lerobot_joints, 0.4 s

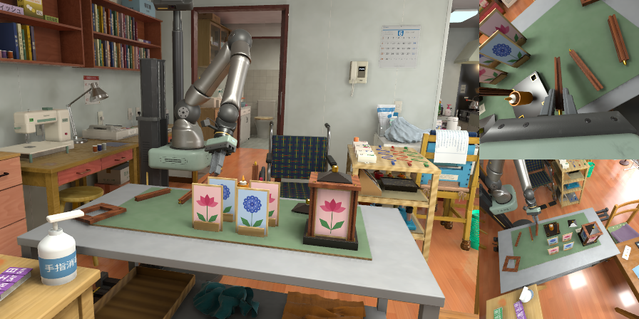R joints -1 35 -53 133 25 1 55, 290 -381 99, -4 -57 -82, -87 43 -26, 15. Torso joints 446. Base. Camera 660 -1552 395, -23 95 -20, 97 24 2
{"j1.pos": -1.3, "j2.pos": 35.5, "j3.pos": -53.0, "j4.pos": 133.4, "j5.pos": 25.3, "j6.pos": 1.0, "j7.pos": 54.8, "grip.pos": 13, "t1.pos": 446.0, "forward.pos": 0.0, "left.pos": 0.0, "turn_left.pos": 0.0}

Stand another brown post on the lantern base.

{"j1.pos": -2.1, "j2.pos": 29.2, "j3.pos": -54.7, "j4.pos": 128.0, "j5.pos": 30.3, "j6.pos": 16.2, "j7.pos": 60.4, "grip.pos": 0, "t1.pos": 446.0, "forward.pos": 0.1, "left.pos": 0.0, "turn_left.pos": 0.0}
